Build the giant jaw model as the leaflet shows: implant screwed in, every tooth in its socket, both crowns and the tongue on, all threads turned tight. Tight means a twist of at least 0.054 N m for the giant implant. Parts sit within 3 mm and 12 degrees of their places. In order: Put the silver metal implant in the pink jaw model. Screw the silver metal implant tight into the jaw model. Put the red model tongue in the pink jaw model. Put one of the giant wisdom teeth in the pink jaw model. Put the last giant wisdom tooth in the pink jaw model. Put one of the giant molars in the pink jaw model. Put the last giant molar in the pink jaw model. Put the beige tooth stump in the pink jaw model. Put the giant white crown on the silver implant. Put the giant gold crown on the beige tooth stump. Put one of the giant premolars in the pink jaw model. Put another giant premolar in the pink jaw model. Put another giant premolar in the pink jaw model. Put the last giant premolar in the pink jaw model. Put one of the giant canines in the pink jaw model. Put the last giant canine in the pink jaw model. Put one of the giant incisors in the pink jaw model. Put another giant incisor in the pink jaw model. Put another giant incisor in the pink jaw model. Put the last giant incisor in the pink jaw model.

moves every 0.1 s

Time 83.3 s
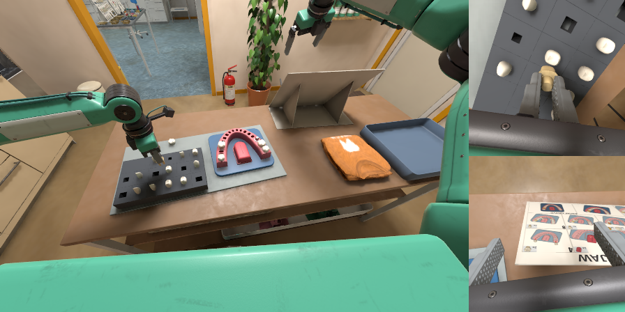C551 R565561430502591542594485529110e603523323 L436613334500600500556500417014e355550289

L549498517500470500500e537493544
L548499517500470499500
L548498517501470499500
L548499517501470499500
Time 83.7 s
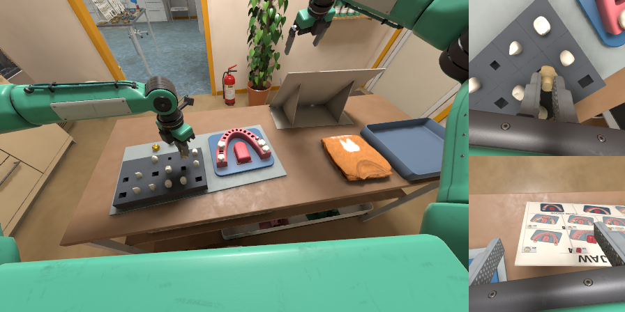C551 R565561430502591542594485529110e603523323 L456613341500600500585500448014e371548306

L549499517500470500500
L549500517500470500500e546498531
L547499517500472499500e545495526
L540500514500477499500
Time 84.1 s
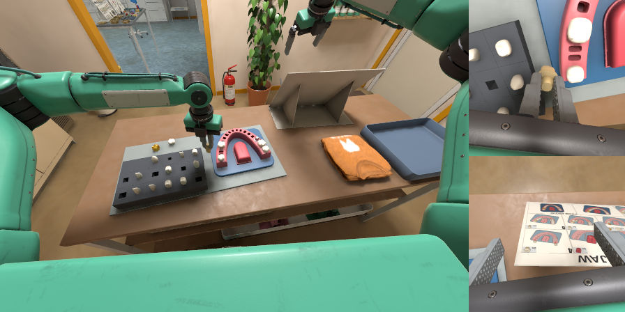C551 R565561430502591542594485529110e603523322 L476613349500600500599500489014e389546319

L530501511501483499500
L516501505501491499500
L504500501
hold
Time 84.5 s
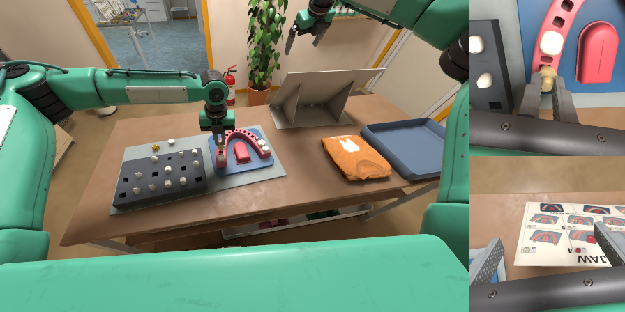C551 R565561430502591542594485529110e603523322 L485614352500600500600500504014e397546323

L499499499500500500500
L500501499
L499509500
L498517501
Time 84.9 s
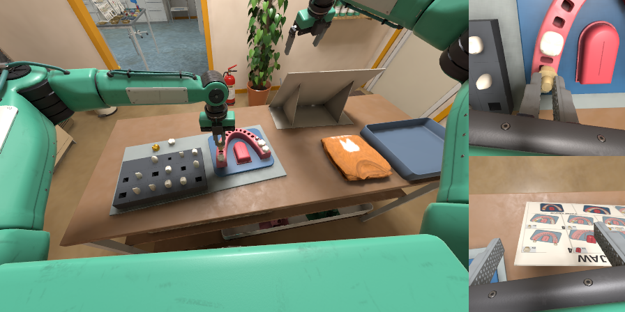C551 R565561430502591542594485529110e603523323 L485615352500600500600500504014e397547323

L498517501
L500513499
L500513499
L500515499
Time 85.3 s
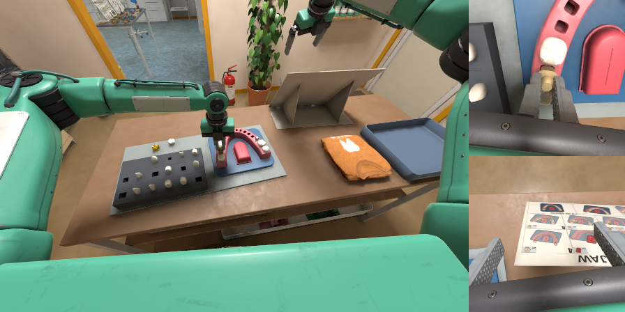C551 R565561430502591542594485529110e603523323 L485622353500600500600500504014e397551324

L499514499
L499511499
L500505499
L500501500
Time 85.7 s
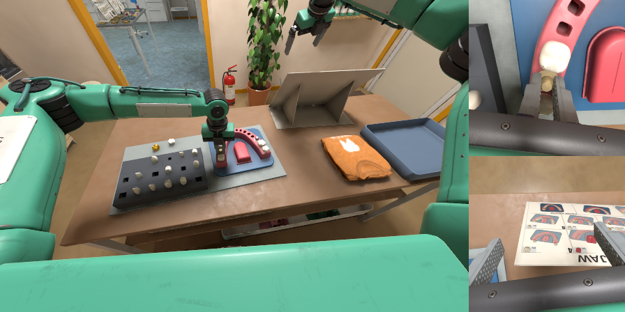C551 R565561430502591542594485529110e603523323 L485627353500600500600500504014e398554324

hold
hold
L500499499
hold
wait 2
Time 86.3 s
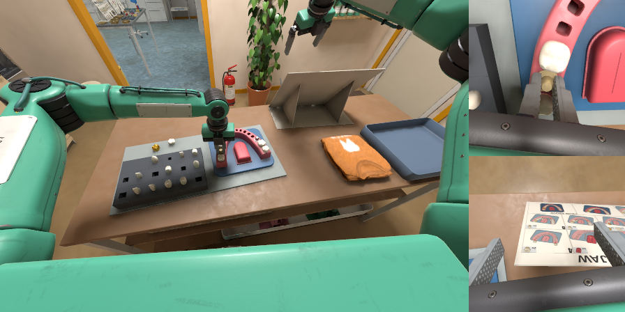C551 R565561430502591542594485529110e603523323 L485627353500600500600500504014e398554324

L499499499500500500537
hold
hold
hold
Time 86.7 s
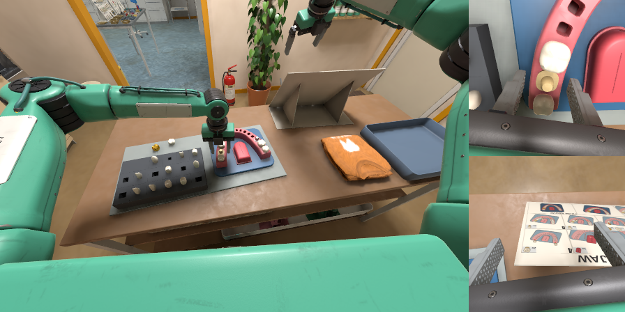C551 R565561430502591542594485529110e603523322 L484627353500600500600500504051e398554324

L499494500
L496481501
L487475504
L469482511
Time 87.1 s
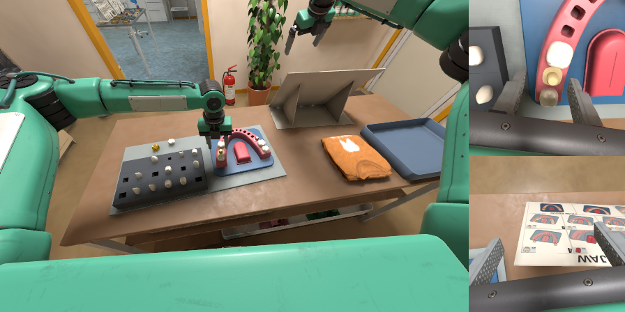C551 R565561430502591542594485529110e603523323 L481620354500600500600500504051e395551323

L455495516500499500500
L450503519500498500500e468502483
L449507519e471502483
L450508519500499500500
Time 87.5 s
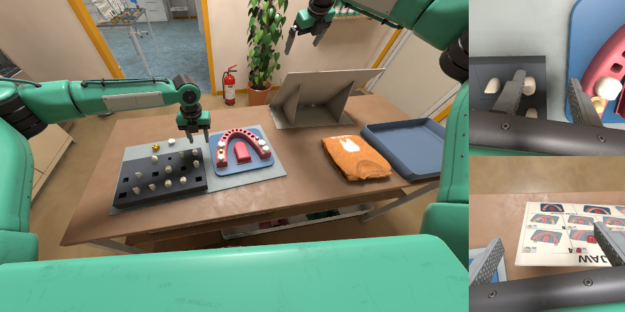C551 R565561430502591542594485529110e603523322 L460621362500600500600500506051e383551316

L451510518
L451512518501499500500
L451514518
L451515518500499501500e485506488
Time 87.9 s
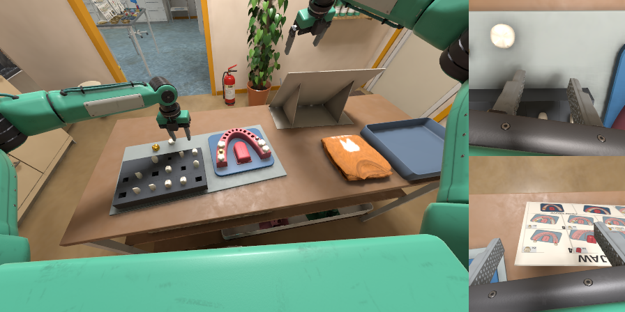C551 R565561430502591542594485529110e603523323 L440627370501600500600499507051e372555309

L455514517500498501500
L462511515
L472508510
L487503504
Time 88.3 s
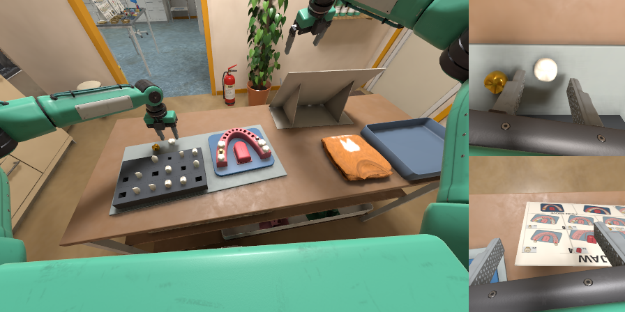C551 R565561430502591542594485529110e604523322 L425631376500600500600500509051e368557305

L497500500
hold
hold
L500507500500499500494
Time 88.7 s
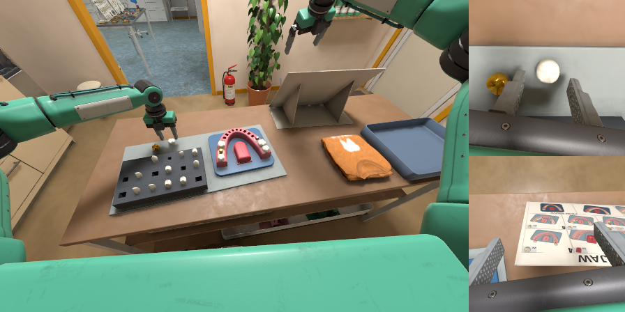C551 R565561430502591542594485529110e603523322 L425632376500600500600500509050e368557305

L501515501500497500500
L501517501500497500500
L502514500500497500500
L501507500
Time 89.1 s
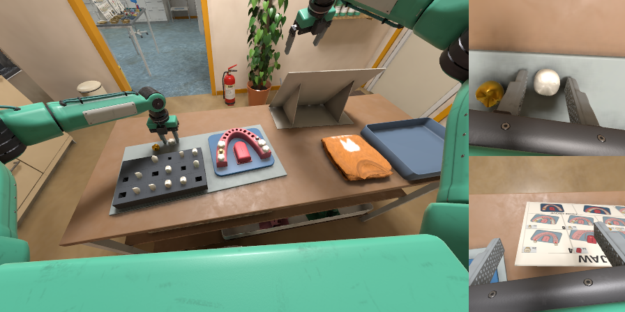C551 R565561430502591542594485529110e603523322 L426638376500600500599500513045e369561305

hold
hold
hold
L500499499501500500460
L500499499501500500460
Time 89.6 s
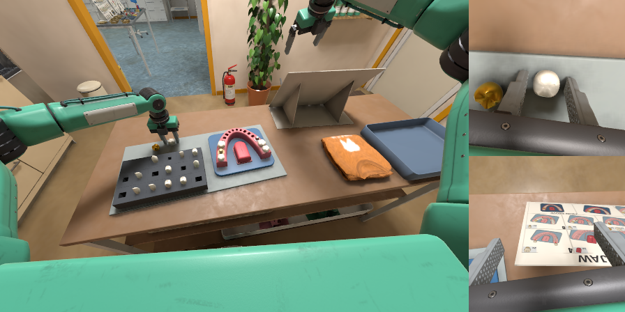C551 R565561430502591542594485529110e603523322 L425639376500600500599500513033e369561306

L500499499500500500460
L500499499500500500490
L501491499500500500490
L503476498500500500490e501489501
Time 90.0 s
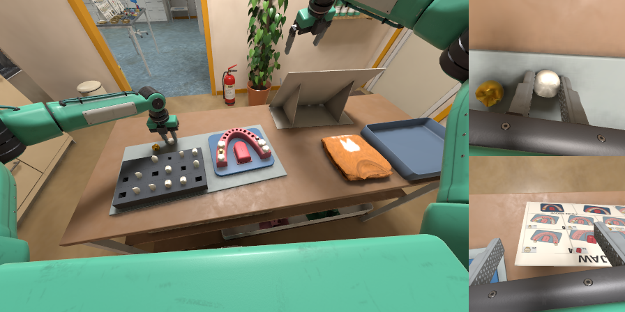C551 R565561430502591542594485529110e603523322 L426636376500600500599500513029e369561305

L513468498500498500500e506485505
L530471497500495500500e514488512
L545482496499494500500e523494519
L552488497500493500500e527494521
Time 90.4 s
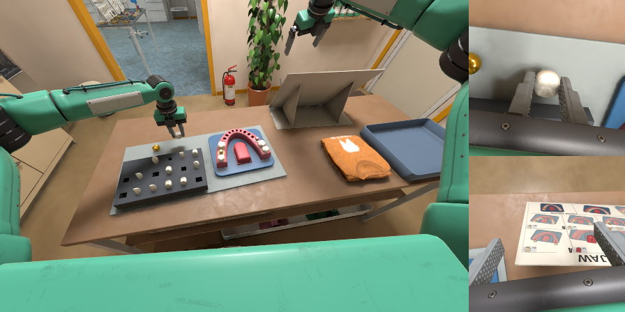C551 R565562430502591542594485529110e604523323 L439627376500600500598500520029e373556309

L554494495500493500500e532496523
L554495495500493500500
L554494495500493499500
L553494496500493499500
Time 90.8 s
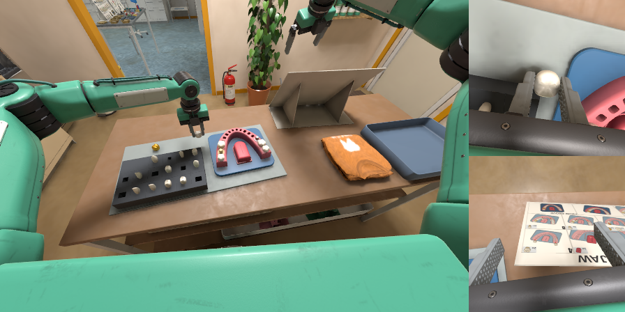C551 R565561430502591542594485529110e603523322 L462624374500600500595500530029e386554318

L553495496500493499500e539500520
L554495496500493500500e542499519
L554495496500493500500e543499517
L554495495500493500500e545498515
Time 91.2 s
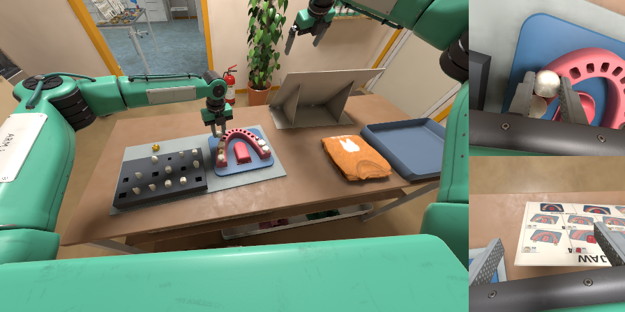C551 R565561430502591542594485529110e603523322 L485623373500600499592500540029e403554326

L553495495501493499500
L553495495501493499500
L553494496500493500500
L553494496500493500500
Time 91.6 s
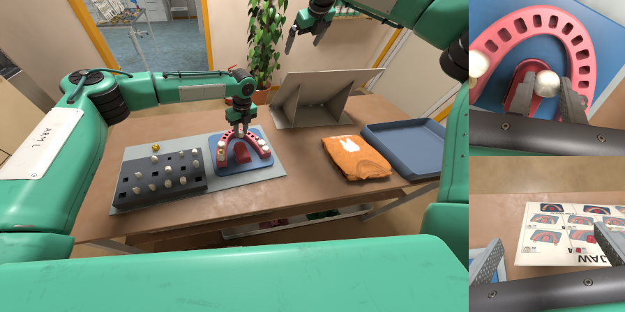C551 R565561430502591542594485529110e603523322 L507621372500600499587501549029e422553331

L548495496501494500500e547499504
L539496496501495499500
L526497497
L511499498500499499500
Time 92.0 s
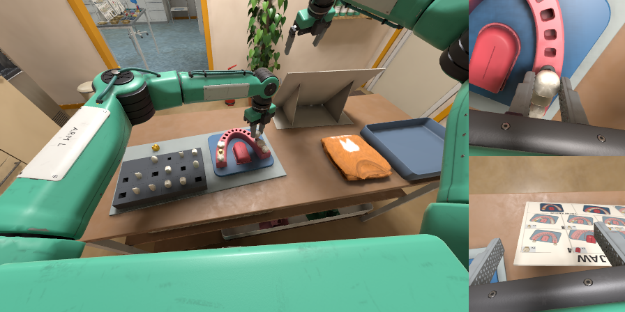C551 R565561430502591542594485529110e603523322 L522620371500600500584500554029e437553332

hold
hold
hold
hold
hold
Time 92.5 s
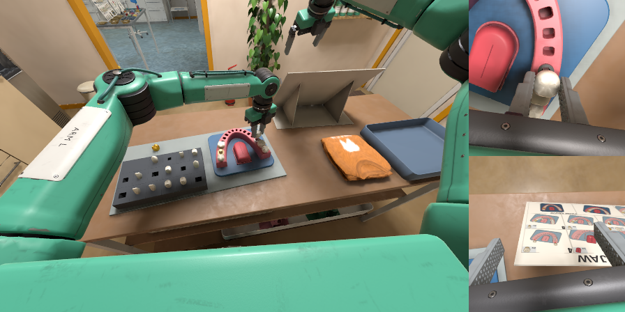C551 R565561430502591542594485529110e603523322 L522620371500600500584500554029e438553332

L498498499
hold
hold
hold
L499500499
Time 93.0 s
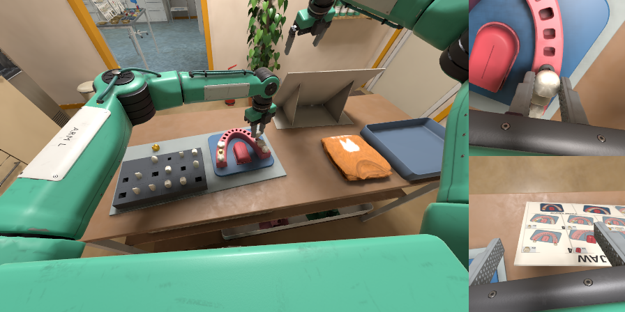C551 R565561430502591542594485529110e603523322 L522620371500600500584500554029e438553332

L499502500
L499503500
L500504499
L500505499
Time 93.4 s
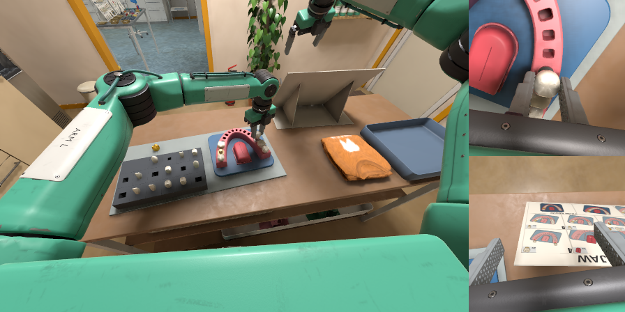C551 R565561430502591542594485529110e603523322 L522622371500600500584500554029e438554332

L499505499
L499505499
L499499499
hold
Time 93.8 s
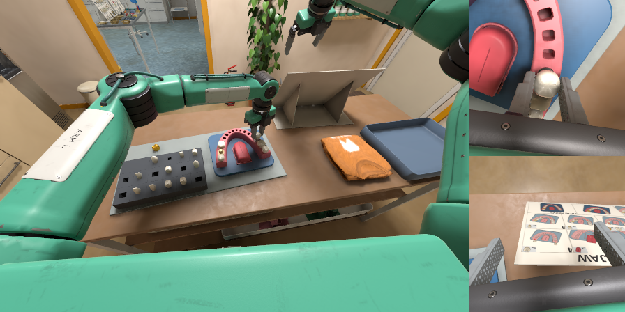C551 R565561430502591542594485529110e603523323 L522622371500600500584500554029e438555332

hold
hold
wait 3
L498497498
L498496498500499500500
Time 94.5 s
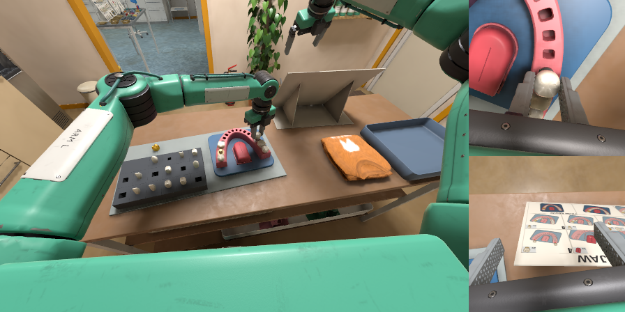C551 R565561430502591542594485529110e603523322 L522622371500600500584500555029e438555332

L498499498
L499503498
L499505499
L499505499
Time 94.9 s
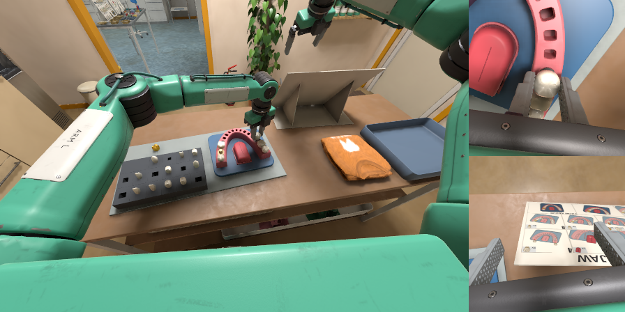C551 R565561430502591542594485529110e603523323 L522623371501600500583499555029e438555332

L499499499
hold
hold
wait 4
L499497499
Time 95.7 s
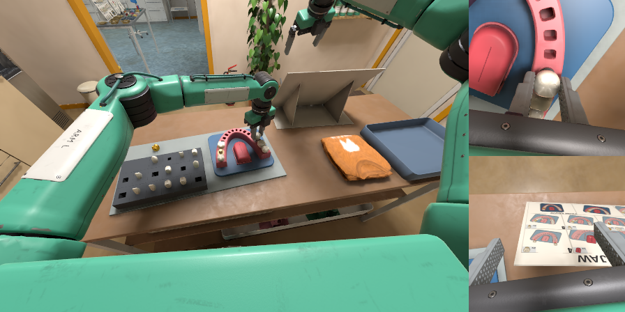C551 R565561430502591542594485529110e603523322 L522623371500600500583500555029e438555332

L499496500
L500499500
L500503499
L499505498
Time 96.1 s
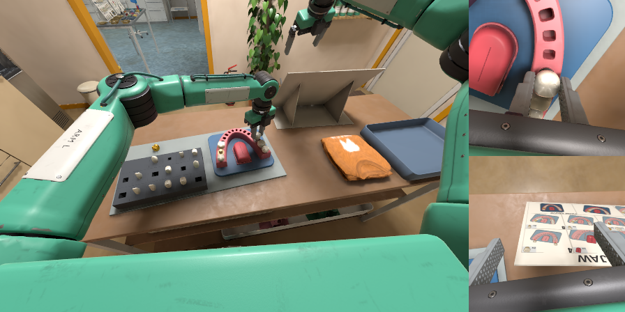C551 R565561430502591542594485529110e603523322 L522623371500600500583500555029e438555332

L499499499
hold
hold
hold
hold
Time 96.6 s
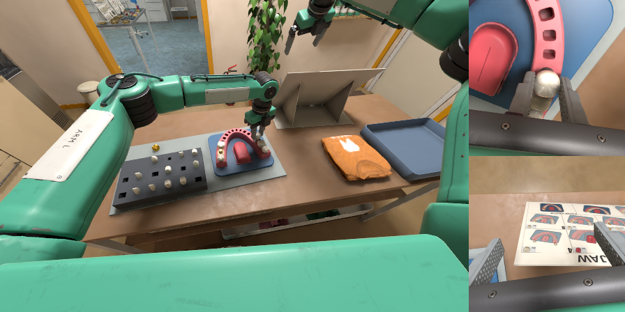C551 R565561430502591542594485529110e603523322 L522623371500600500583500555029e438555332

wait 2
L499499499
L499500499
L499502499
hold
L499502499
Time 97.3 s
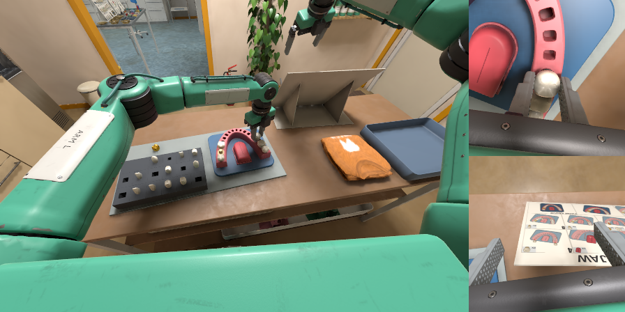C551 R565561430502591542594485529110e603523322 L522624371500600500583500555029e438556332

hold
L499502500
hold
L499502500
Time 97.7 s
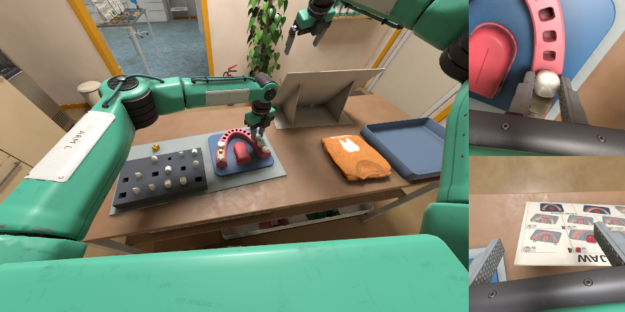C551 R565561430502591542594485529110e603523323 L522624371500600500583500555029e438556332

hold
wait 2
L499500499
L499501499
hold
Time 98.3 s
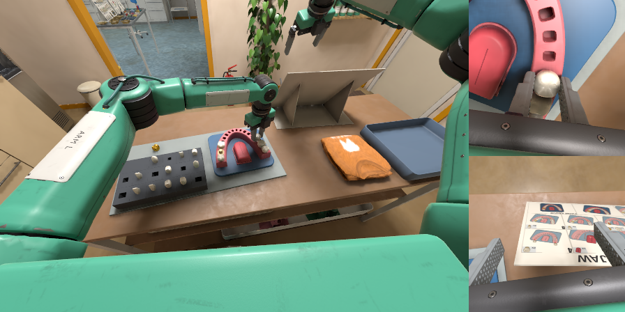C551 R565561430502591542594485529110e603523323 L522625371500600500583500555029e438557332

hold
L499501500
hold
L498502500
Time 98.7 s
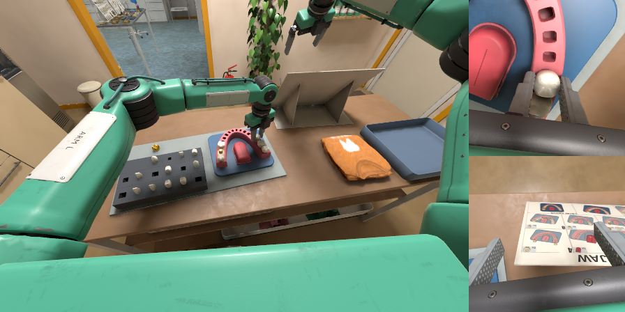C551 R565561430502591542594485529110e603523323 L522626371501600500583500555029e438557332

hold
hold
hold
L499501499
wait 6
L498502498
L498501499
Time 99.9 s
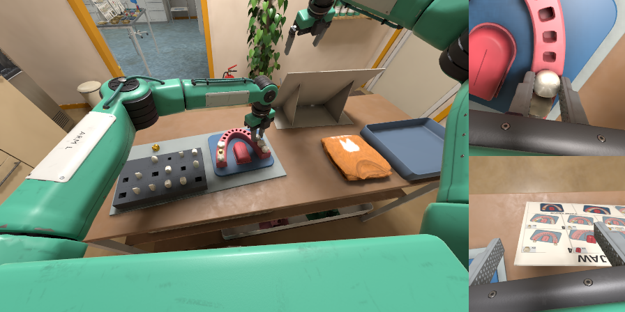C551 R565561430502591542594485529110e603523323 L522626371501600500583499555029e438557332

L498501500
L499501501
L500501500
hold
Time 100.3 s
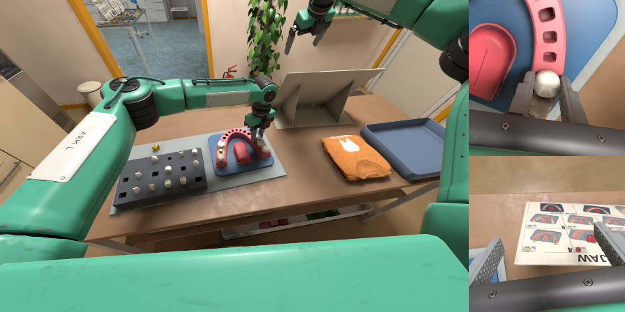C551 R565561430502591542594485529110e603523323 L522626371500600500583500555029e438557332

L501502500
hold
L501501499
L500501498
hold
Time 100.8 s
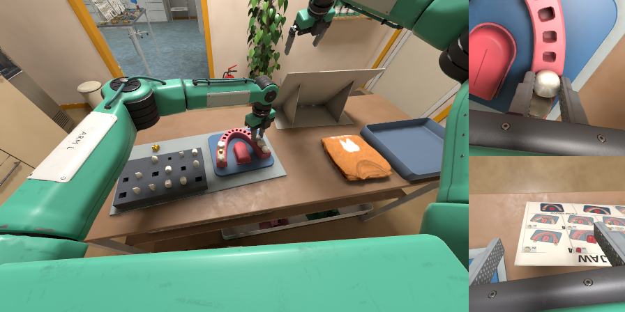C551 R565561430502591542594485529110e603523323 L522626371500600500583500555029e439557332

L499501498
L498501497
L498501498
hold
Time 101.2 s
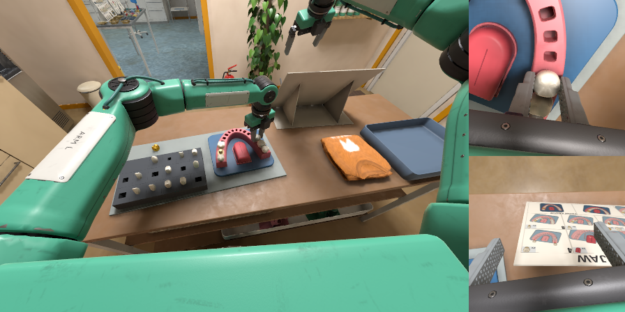C551 R565561430502591542594485529110e603523323 L522626371500600500583500555029e438557332

L497501500
hold
L498501501
L498501502
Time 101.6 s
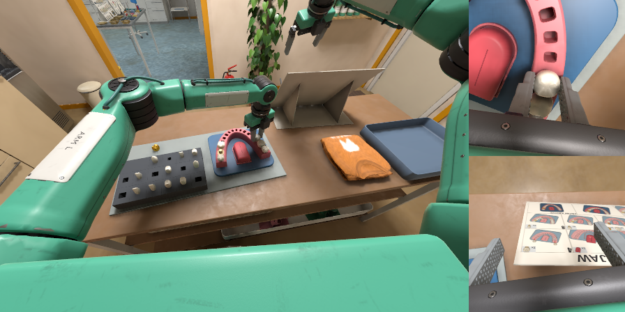C551 R565561430502591542594485529110e603523323 L522626371501600500583500555029e438558332

L498502503
hold
L499501503
L499501502
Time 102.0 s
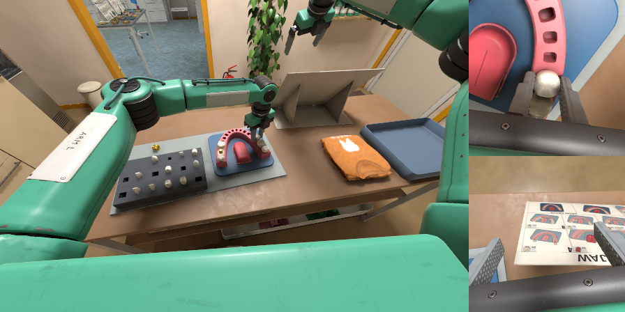C551 R565561430502591542594485529110e603523323 L522626371500600499583500555029e438558332

L499501500
L499501499
L499501498
L499501497
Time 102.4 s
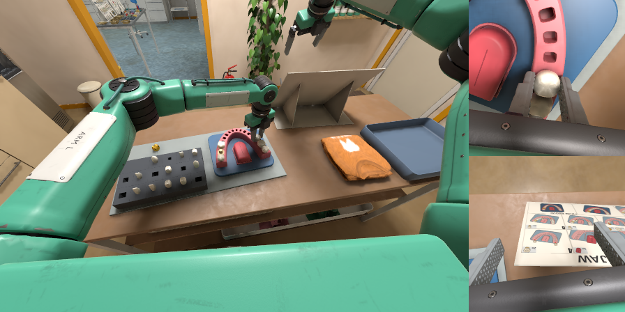C551 R565561430502591542594485529110e603523323 L522626371500600500583500555029e438558332

hold
L499501497
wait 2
L500501498
L501501498
L502501498500501500500
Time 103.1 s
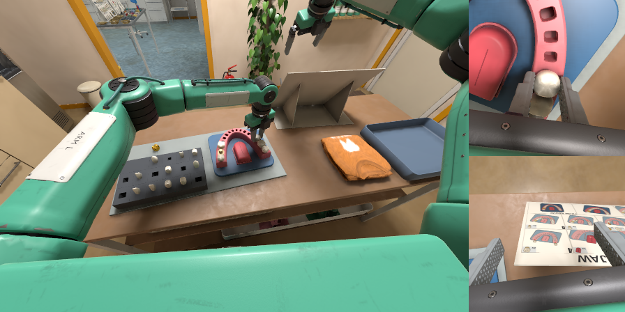C551 R565561430502591542594485529110e603523322 L522626370500600500583500555029e438558332

hold
L501502497
L501501496
L502501496
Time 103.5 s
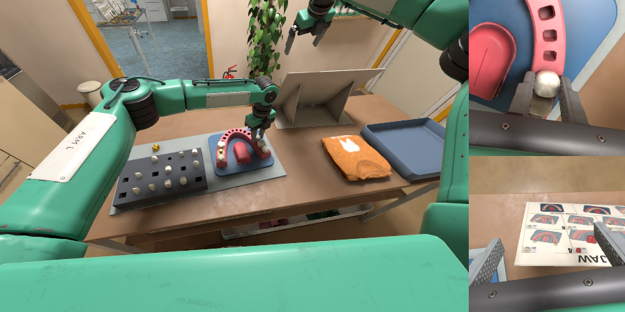C551 R565561430502591542594485529110e603523322 L522626370500600501584500555029e438557332

L502501495
L502501494
L501501494
L500501496
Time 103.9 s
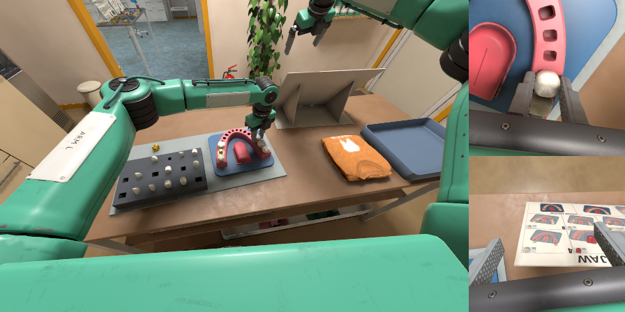C551 R565561430502591542594485529110e603523322 L522626370500600501584499555029e438557332

L499501497500500500500
L499500498
L498498499
L498498500
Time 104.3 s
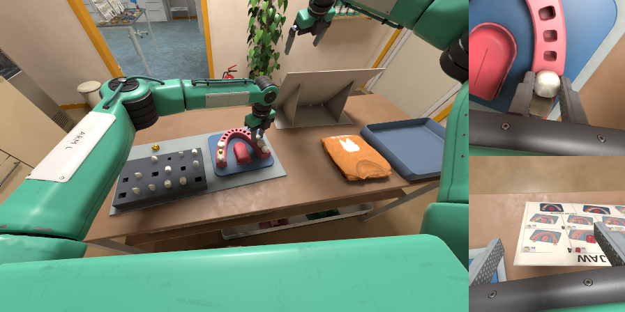C551 R565561430502591542594485529110e603523322 L522626370500600501584500555029e438557332

L499499500
L500501500
hold
L499501499
L499502499
hold
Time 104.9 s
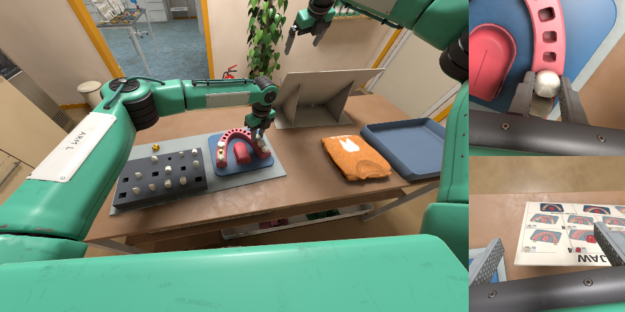C551 R565561430502591542594485529110e603523323 L522626371500600501584500555029e438558332

L498501502
L499501503
L499501502
hold
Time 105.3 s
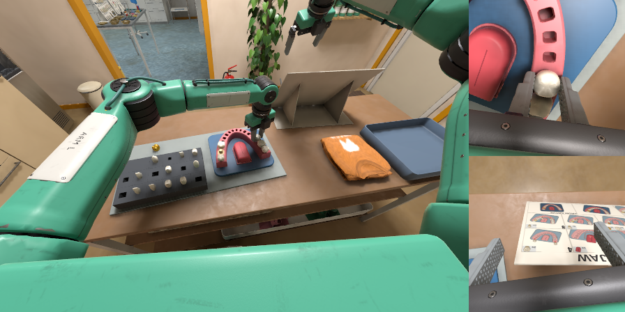C551 R565561430502591542594485529110e603523323 L522626371500600500584500555029e439558332

L499501500500500500500
hold
L499501499
L499500499
L498499498
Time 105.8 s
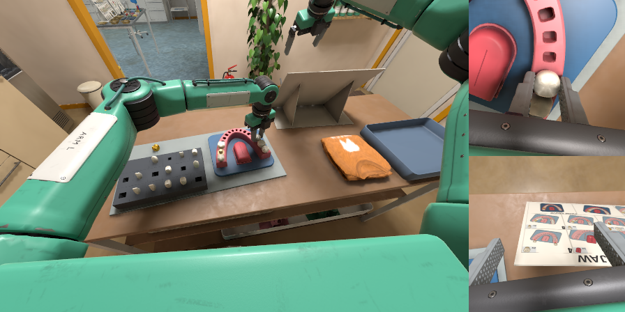C551 R565561430502591542594485529110e603523323 L522626371499600500584500555029e439558332

L498498498
L499498498
L499499498
L499500498
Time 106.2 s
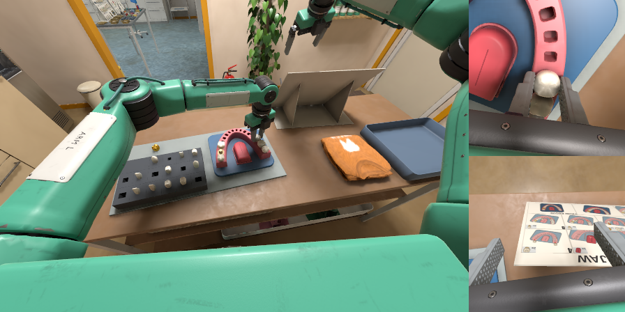C551 R565561430502591542594485529110e603523322 L522626370499600500584500555029e438558332

L499502499
L499502499
L498502496
L496502495
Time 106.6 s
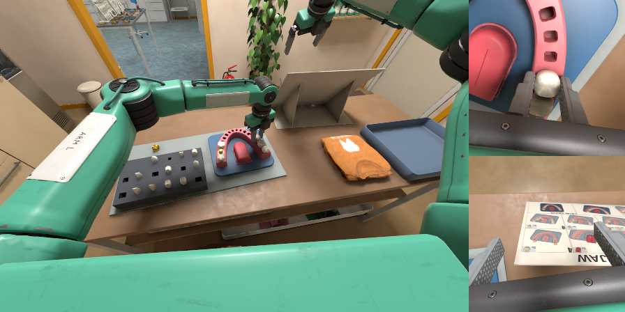C551 R565561430502591542594485529110e603523323 L522626370500600501584500555029e438558332

L496502494
L496501495
L497500496
L498498498
